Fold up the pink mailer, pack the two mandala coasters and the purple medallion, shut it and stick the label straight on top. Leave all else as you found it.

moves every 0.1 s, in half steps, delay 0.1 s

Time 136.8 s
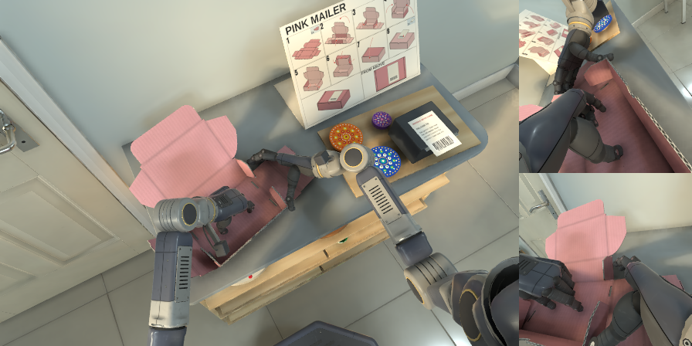C562 R490718356435557450440502580096t516463605i521630607m504631608r488631604l469626582e576706294 L470724337499600501424500435037t518487625i517414626m506457574r490459566l478461559e442694249

Lt498507500i499497500
Lt498510500i499495500
Lt497512499i499494499
Lt498510499i499494499
Li499494499
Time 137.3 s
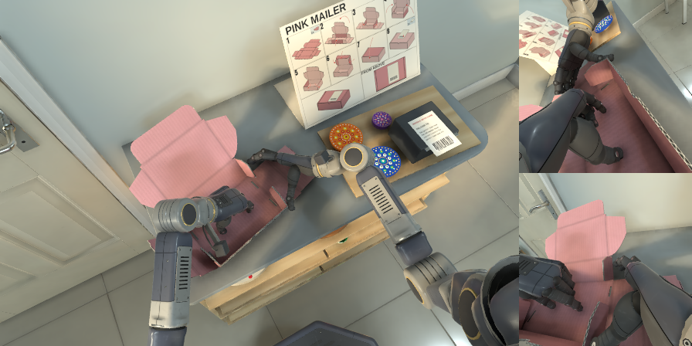C562 R490718356435557450440502580096t515463606i521630607m504631608r488631604l469625583e576706294 L470724337499600501424500435047t516496624i516412626m506457574r490459566l478461559e442695249

R495496507491496492500 L500506498500498500500t499501500i499494499
R483486525472490478500 L500514498498496500500t500499500
R474480540456488467500 L500522498498492502500
R471480543453488462500 L498530498498492500500i500501501
R472480539456488463500 L496536497496494499500t502497501
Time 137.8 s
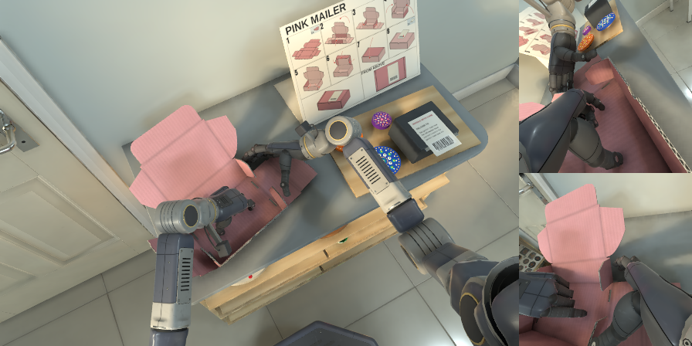C562 R487715361449553432438532572096t515463606i521630607m504631608r488631604l469625583e574698311 L471724337499600502427501432055t513501624i515406625m506457574r490459566l478461559e443695249

R468480528462490466500 L496536497496496499500
R466486516471496472500 Lt503496501i499501500
R468492496485502481500 Lt504496501i499501500
R476498479498504491500r499500500 Lt504495501i498501500
R495504475509504504500 Lt504494501
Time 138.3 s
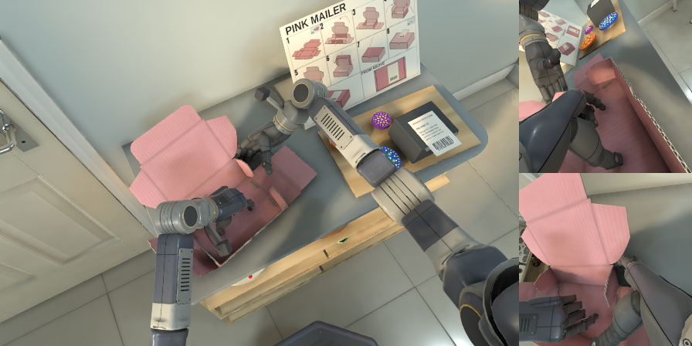C562 R479710364465544417447563556096t515463606i520630607m504631608r488631604l469625583e558677330 L470724338500600501428501431055t513501624i517407626m506457574r490459566l478461559e443695249

R509506475517502516500 Li497502500
R515504476520500520500 Lt505493502
R515504474521500518500i502499501
R519510467523502519500e545554446 Lt506492502i497502500
R520514459525504519500i502497502
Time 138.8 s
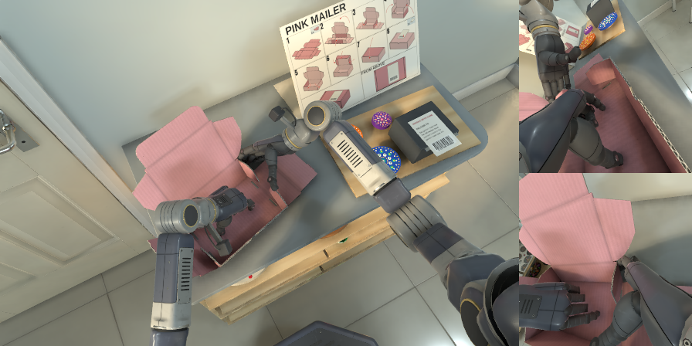C562 R482712358456552427441545567096t515463606i521632605m504631608r487631604l469625583e567690320 L471724338500600501428501431055t513501624i516407625m506457574r490459566l478461559e443695249

R521516457523506517500 Lt506491501
R518518463518506514500i501495504 Li496502500
R509514477509502508500m500497502 Lt506490501
Ri500495504m499495503 Lt507490501
Ri500494504m499494503
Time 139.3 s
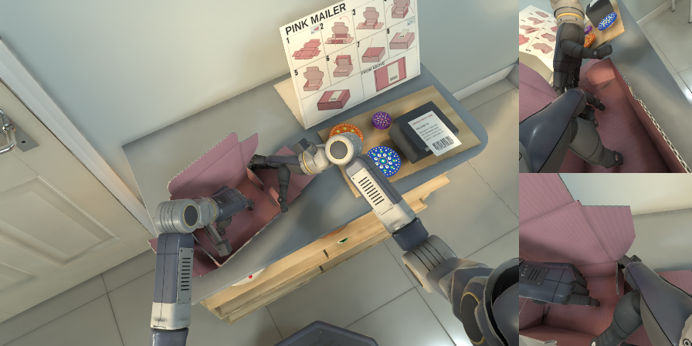C562 R486715351444557440441524577096t515463606i522632605m505635606r487631604l469625583e576702303 L471724338500600501427500431054t513501624i515407625m506457574r490459566l478461559e443695249

Ri500494505m498493504 Lt507489500i497503500
R499506494500496500500i500494505m498492504 Li497504500
R500510492504496503500i500493505m498492504 Lt507489500
R500514492507498505500m498492504 Lt507488501
R500516490511498508500m499491504 Lt507488501
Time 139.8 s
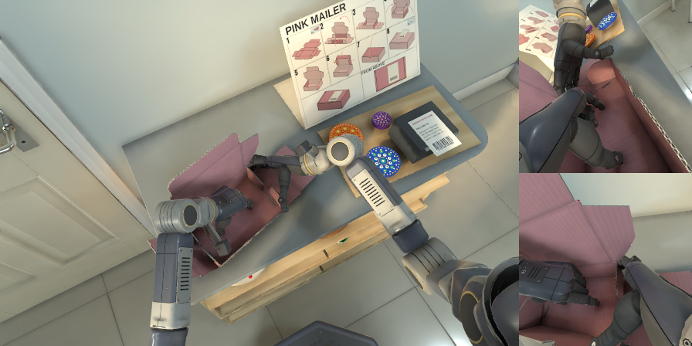C562 R486715351443557441440520578096t515463606i521631606m504633607r487631604l469625583e576703302 L470724338500600501427500431054t514500624i515406625m506457574r490459566l478461559e443695249

R500516490509498508500i500493504 Lt507488501i498506501
Lt507487501
R500508492500496500500m499492504 Li498507501
Ri499493505
Rt498501501m499492504 Li499507501
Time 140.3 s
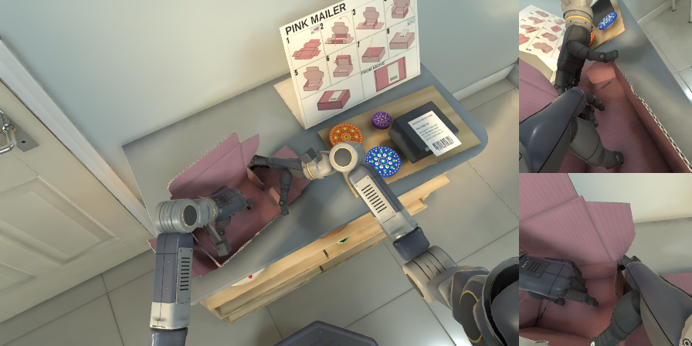C562 R486717351440558444439513578096t517463606i521630606m504631608r487631604l469625583e576705298 L470724338500600501427500431054t515500624i514406625m506457574r490459566l478461559e443695249

Lt507486502
Rt498507507i500498502m500497501r500491507l502493508 Li499508501
R497508493t498510509m501498501r500494505l502495506 Lt507485501
R497508495t498506504i500496503m501497501 Li500508500
R496508499t498509505i500492505m500494503
R493506503t497512506i500490506m500493503
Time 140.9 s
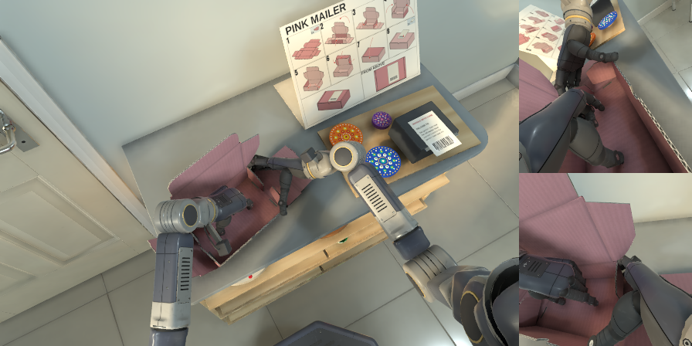C562 R486716351441558444439513578096t518466609i521632605m504632607r488625610l471620589e576705298 L470724338499600501428500431054t515500624i514407625m506457574r490459566l478461559e443695249

R493506503t497512507 Lt506484501
R493506505t497511507i500492505m500495503r500499501 Li500509501
R493506505t496510506l500499501 Lt506483501
R495508503t496510506i500494504m501496503r500498501
R496508501t496510505m501496502r500498501l500499502 Li501510502
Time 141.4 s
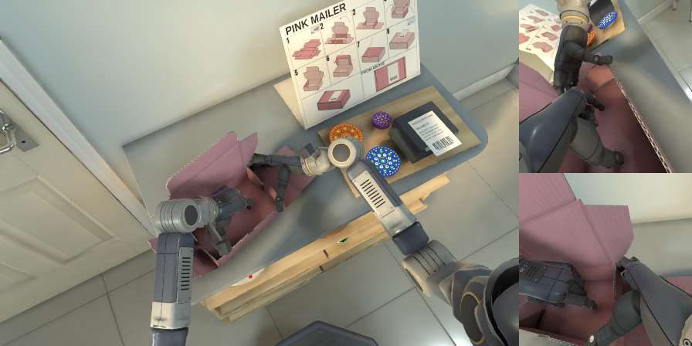C562 R486716353441557443439514578096t520472613i520624610m503627610r488624610l471620589e576703301 L470724338499600501428500431054t515501624i514406625m506457574r490459566l478461559e443695249

Rt496510505i501494504m501496502r500498502 Lt507482501
Rt496509505l501498502
Rm500497502 Lt506482501i500511502
Rt495509504i501494503m500497502r500499501 Li501511501
Rt495510505i501494504m500496503r500498501l500499501
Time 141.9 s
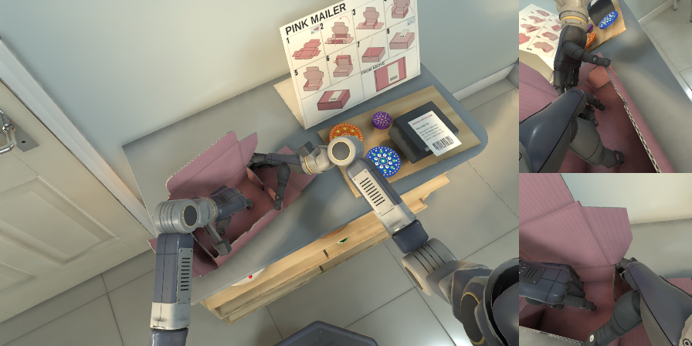C562 R486716354441557443439515578096t521475615i520622612m504624612r488622612l472617592e575703301 L470724338499600501428500431054t515500624i515406626m506457574r490459566l478461559e443695249

Rt495511505i501493504m500495503r500497502 L501534494t506481501i501512501
Rt495512505i501492504m500494503l500498502 L502526492
L502520492i501512501
L503512495t506482500
L503504495
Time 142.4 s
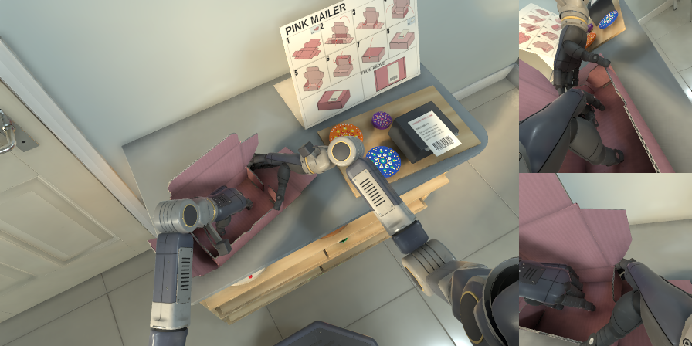C562 R486716354441557444439514578096t521476616i520620614m504623614r488619614l472615594e576703301 L470724338499600500428500430051t516497625i515407626m506457574r490459566l478461559e443695249

Rt494514506m500497502r500499501 L502494492t503489499i501510500
L498478491500498500500t500497500i501506500
L497462493t496511500i500498499
L497466495500500502500t495515500i500491500
L499484496t495513500i499491500
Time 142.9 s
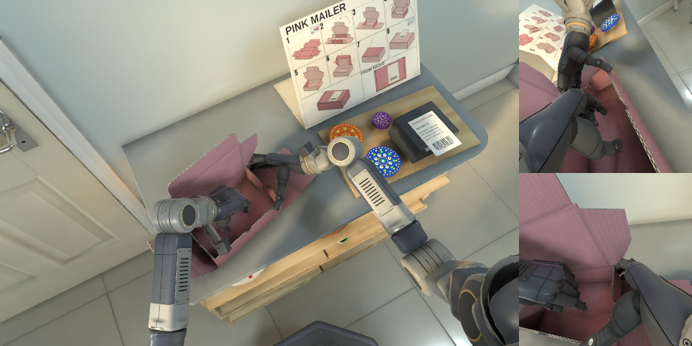C562 R485716354441557443439514578096t522476616i521620614m504623614r488618615l472615594e576704301 L470720336500600500429500430033t520485625i516417626m506457574r490459566l478461559e442695249

hold
Lt499503499i500497499
hold
L498480498t500494500i500506500
L499444496t500487500i500513500
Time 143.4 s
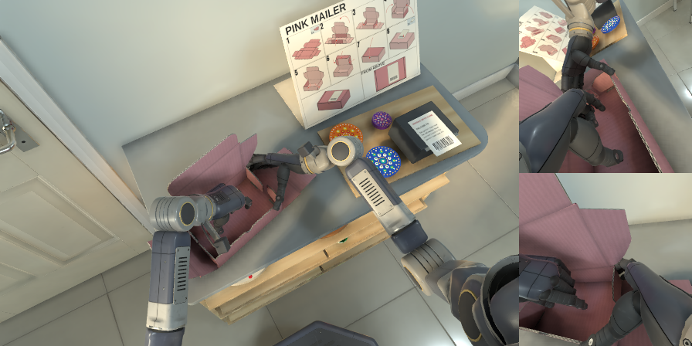C562 R485716354441557443439514578096t522476616i521620614m504623614r488618615l472615594e576703301 L470718336499600499429499430051t515498624i515408625m506457574r490459566l478461559e441694249

Rt492514506i499495504m501497501 L496412491t500487500i500513500
L491396486500498500500t500489500i500512500e468458528
L471408470502498498500t500492500i500505500
L444442446509502496500t500498500i500504500
L425476428513502495500t500498500
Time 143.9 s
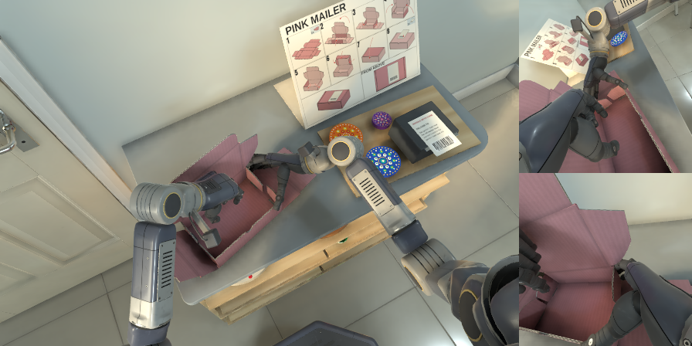C562 R485716354441557443439514578096t521476617i520621614m505623614r488618615l472615594e576703301 L467696333499600501429500429027t515482624i515425625m506457574r490459566l478461559e435687253

L416500418513502495500t500499500i500504500r500500499
L414512418513504495500t501489498i501512498m500500498r500500497l501500498
L414514418513504495500t500496499i500504499m500499500r500500499l501500500
L414514418513504496500t500502500i500497500m500500501r500500501
L414516420515504497500i499493501m500500501
